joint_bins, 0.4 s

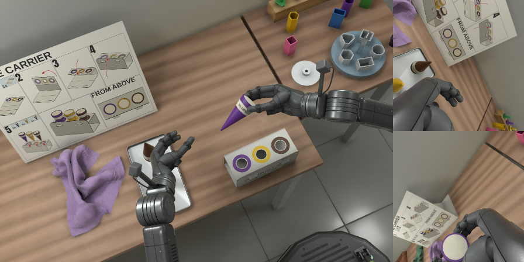R joints 69 7 -51 93 40 -64 141, 572 155 1103, 21 97 -9, 74 -22 -64, 43, tips 15 16 124, 23 75 126, 6 74 126, -10 43 56, -22 41 51. L joints 51 71 -36 94 97 -46 97, 579 346 1052, 44 -89 -14, -64 -42 64, 51, tips 15 -14 125, 24 -79 125, 7 -80 126, -10 -40 66, -21 -39 60. Torso joints 263. Base. Camera 191 401 2067, 36 -9 -93, -41 -91 -7

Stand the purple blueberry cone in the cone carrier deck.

148 124 109 129 132 104 100 76 128 128 128 128 128 128 128 128 128 128 128 128 128 128 128 126 141 121 133 98 122 108 135 128 128 128 128 128 128 128 128 128 128 128 128 128 128 128 128 128 128 128
